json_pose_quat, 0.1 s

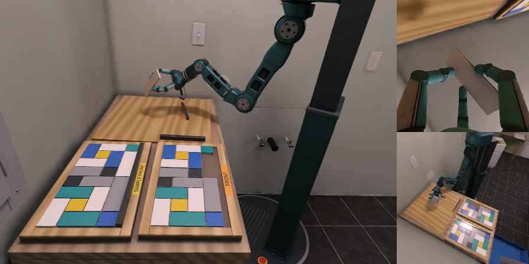R 611 178 181, 66 72 -21, -38 57 73, 47, tips 0 -27 150, 30 17 152, -29 17 152. Base. Camera -156 1027 565, 45 -75 -49, -84 -54 6
{"arm": {"position": [0.611, 0.178, 0.181], "rotation": [0.421, 0.007, 0.778, 0.466], "gripper": 0.047, "thumb": [0.000, -0.027, 0.150], "index": [0.030, 0.017, 0.152], "middle": [-0.029, 0.017, 0.152]}, "base": [0.000, 0.000, 0.000]}

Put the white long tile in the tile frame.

{"arm": {"position": [0.590, 0.188, 0.177], "rotation": [0.400, 0.073, 0.756, 0.513], "gripper": 0.032, "index": [0.019, 0.011, 0.149], "middle": [-0.019, 0.011, 0.149]}}
